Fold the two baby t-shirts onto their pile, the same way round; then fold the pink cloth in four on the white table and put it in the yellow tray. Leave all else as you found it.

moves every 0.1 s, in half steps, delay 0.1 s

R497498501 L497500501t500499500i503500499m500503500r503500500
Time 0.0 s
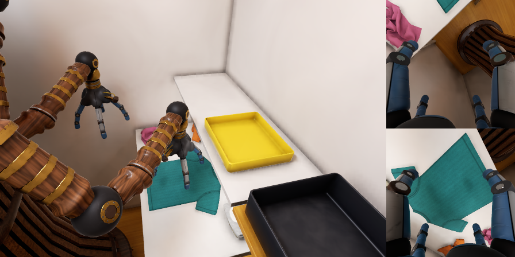C536 R489677415500600500464500593196t500390679i609500679m500609679r391500679e449613319 L398648457500600500535500406195t500610679i610500679m500390679r390500679e366603361

Lt500496501i511500495m500507502r507500502
Lt500479506i512500494m500514504r514500504
Lt500479507i511500495m500514504r514500504
Lt500479505i510500494m500514503r514500503
Lt500479503i509500494m500514502r514500502
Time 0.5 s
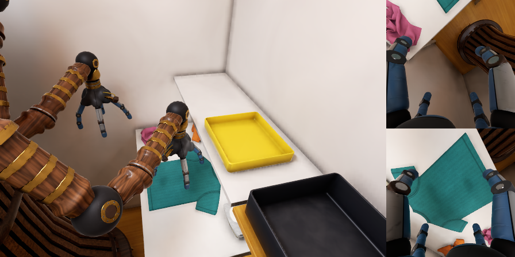C536 R489677415500600500464500593196t500390679i609500679m500609679r391500679e449613319 L398648457500600500535500407161t500587686i624500672m500407683r407500683e366603361

Lt500478502i508500495m500514502r514500502
Lt500479501i509500494m500514502r514500502
Lt500479500i509500494m500514501r514500501
Lt500483498i507500494m500514500r514500500
Lt500488498i505500495m500514500r514500500
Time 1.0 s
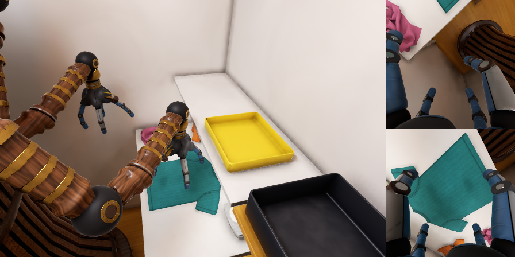C536 R489677415500600500464500593196t500390679i609500679m500609679r391500679e449613319 L398648457500600500535500407105t500553687i637500663m500428685r428500685e366603361

Lt500492497i503500497m500514499r514500499
Lt500493498m500514499r514500499
Lt500493496m500514498r514500498
Lt500492496m500513498r513500498
Lt500492495m500513497r513500497
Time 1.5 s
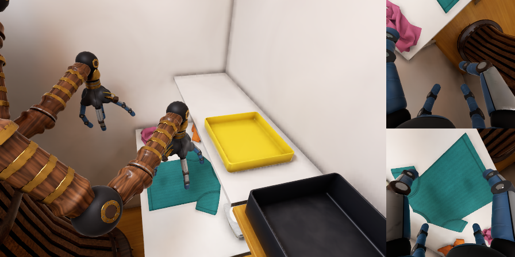C536 R489677415500600500464500593196t500390679i609500679m500609679r391500679e449613319 L398648457500600500535500407071t500540682i639500661m500449683r449500683e366603361

L496498500m500513497r513500497
Lm500512497r513500497
Lr513500496
Lm500504498r512500495
Lr512500495
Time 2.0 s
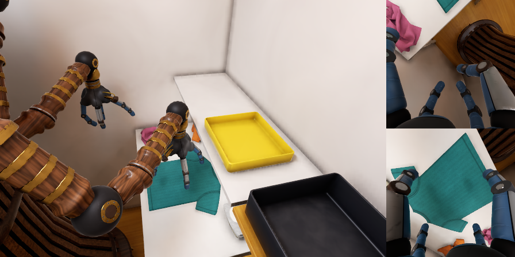C536 R489677415500600500464500593196t500390679i609500679m500609679r391500679e449613319 L398648457500600500535500407050t500534678i639500661m500465679r469500678e366603361

Lr512500494
Lr512500494
Lr511500493
Lr511500493
Lr511500493
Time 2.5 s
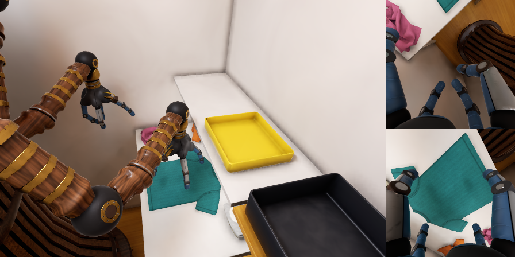C536 R489677415500600500464500593196t500390679i609500679m500609679r391500679e449613319 L398648457500600500535500407050t500534678i639500661m500465679r485500669e366603361

Lr510500492
L500500500500504500500r510500492e506498501
L503500499500510500500r510500492e514496498
L506500501500516500500r509500491e521492496
L509500500500522500500r509500491e524490495
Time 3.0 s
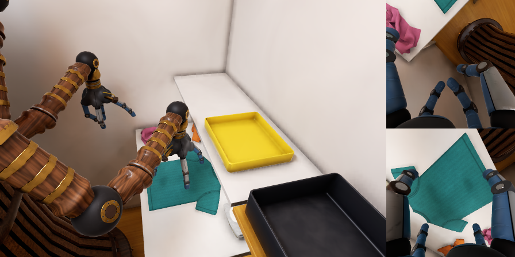C536 R489677415500600500464500593196t500390679i609500679m500609679r391500679e449613319 L399648457500600500529500404050t500534678i639500661m500465679r502500656e369602361

L513500499500528500500r508500491e523490497
L515500500500532500500r508500491e522494499
L515500500501532498500r508500490e522492501
L515500500501532498500r507500490e521492498
L515498500500534500500r507500490e519496502
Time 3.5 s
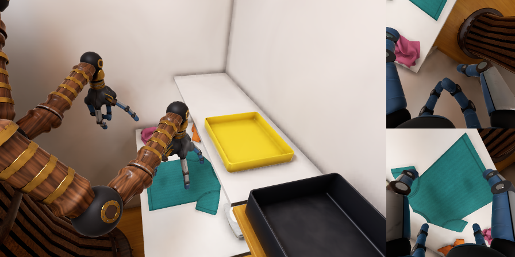C536 R489677415500600500464500593196t500390679i609500679m500609679r391500679e449613319 L403648457500600500500500400050t500534678i639500661m500465679r514500641e374599359

L515498500500534500500r506500490e507504510
L517500501500532500500r506500490e505504509
L515500500500532500500r505500489e511500505
L514500502500532500500r505500489e505506509
L517500501501534498500r504500489e505504509
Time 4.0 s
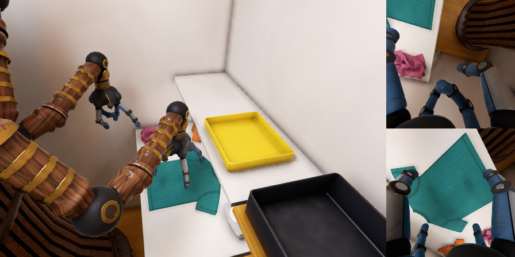C536 R489677415500600500464500593196t500390679i609500679m500609679r391500679e449613319 L408648457499600500469500405050t500534678i639500661m500465679r523500625e376600361

L515500500499534497500r503500490e514500504
L515500500498532499500r502500492e507504508
L515500500500532500500r500500495e507504508
L515500500500534500500e512498503
L515500500500534500500r500500499e507504508
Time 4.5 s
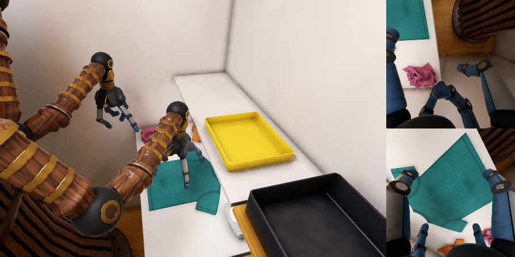C536 R489677415500600500464500593196t500390679i609500679m500609679r391500679e449613319 L413648457500600500443500418050t500534678i639500661m500465679r526500614e377601362

R498498499 L517500501500532500500e507504508
L515500500501532498500e513498506
L515498500501534498500e507502508
L515498500500534500500e509502509
L515500500500532500500e515498507
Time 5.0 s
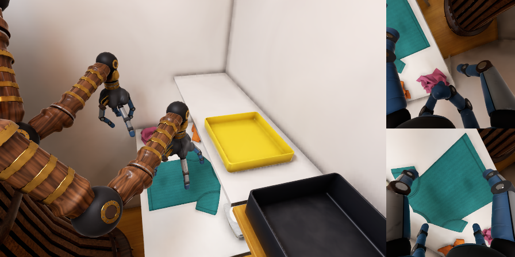C536 R489677415500600500464500593196t500390679i609500679m500609679r391500679e449613319 L418648457500600500419500441050t500534678i639500661m500465679r526500613e379601363

L517500501500532500500e507506510
L515500500500532500500e497516516
L513500501501528498500e503504508
L511500500499524497500e518490499
L506500501498518499500e517494501
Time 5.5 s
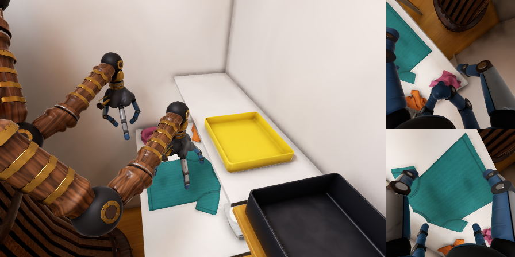C536 R489677415500600500464500593196t500390679i609500679m500609679r391500679e449613319 L423648457500600500406500466050t500534678i639500661m500465679r526500613e380602365

L504500500500512500500
L502498501
hold
hold
hold
Rt500502500i511500495m500495501r505500501
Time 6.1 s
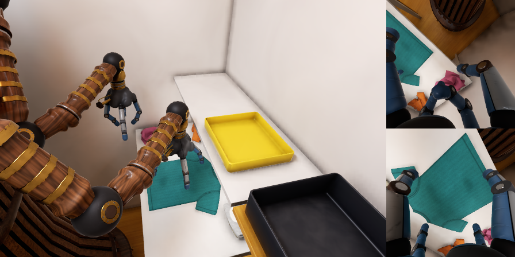C536 R489677415500600500464500593196t500390679i609500679m500609679r391500679e449613319 L424648457500600500404500474050t500534678i639500661m500465679r526500613e381602365

Rt500521506i512500494m500486504r514500504
Ri512500494m500486504r514500504
Rt500521505i511500494m500486503r514500503
Rt500521504i511500494m500486503r514500503
Rt500521502i510500493m500486502r514500502
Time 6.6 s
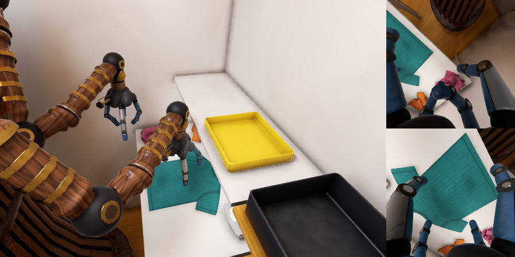C536 R489677415500600500464500593158t500415685i625500671m500593683r407500683e449613319 L424648457500600500404500474050t500534678i639500661m500465679r526500613e381602365

Rt500521501i508500494m500486502r514500502
Rt500521500i508500494m500486501r514500501
Rt500520499i508500494m500486501r514500501
Rt500514498m500486500r514500500
Rt500508498m500486500r514500500
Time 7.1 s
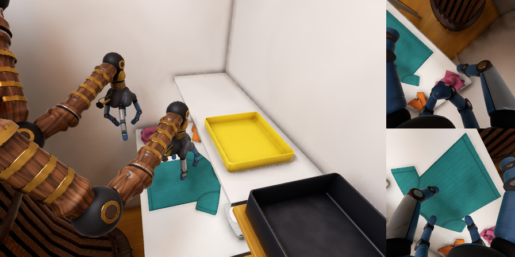C536 R489677415500600500464500593098t500451686i639500661m500569686r431500686e449613319 L424648457500600500404500474050t500534678i639500661m500465679r526500613e381602365

Rt500505498m500486499r514500499
Rt500506497m500486499r514500499
Rt500507497m500486498r514500498
Rt500507496m500487498r513500498
R496498500t500506496m500487497r513500497
